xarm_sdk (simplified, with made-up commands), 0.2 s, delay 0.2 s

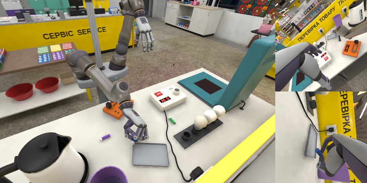R 830 -161 54, 46 -54 -71, 85 49 19, 0, tips 18 38 113, 24 63 114, 5 32 83, -11 29 73. L 444 132 306, 0 0 -100, -99 14 0, 106, tips 17 12 136, 28 -115 137, 5 -116 138, -18 -116 134. Camera 1084 -318 600, -63 43 -64, 54 84 2
right.set_servo_cartesian([830.0, -160.9, 53.8, 165.2, 43.0, 109.5])
right.set_gripper_position(0)
right.move_thumb(17.6, 38.1, 113.2)
right.move_index(24.1, 62.8, 114.4)
right.move_middle(5.5, 32.4, 83.0)
right.move_ring(-11.0, 28.8, 73.0)
left.set_servo_cartesian([444.4, 131.8, 305.9, -179.9, 0.0, -98.1])
left.set_gripper_position(850)
left.move_thumb(16.5, 12.1, 135.8)
left.move_index(28.4, -114.9, 137.3)
left.move_middle(5.5, -115.6, 137.8)
left.move_ring(-17.6, -116.0, 133.8)

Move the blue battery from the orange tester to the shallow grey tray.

right.set_servo_cartesian([876.8, -164.6, 40.2, 164.6, 43.6, 110.1])
right.move_thumb(17.6, 40.9, 111.0)
right.move_index(24.2, 60.1, 113.0)
right.move_middle(5.5, 32.2, 83.3)
right.move_ring(-11.0, 28.8, 72.8)
left.set_servo_cartesian([444.4, 131.9, 305.8, -180.0, -0.1, -98.1])
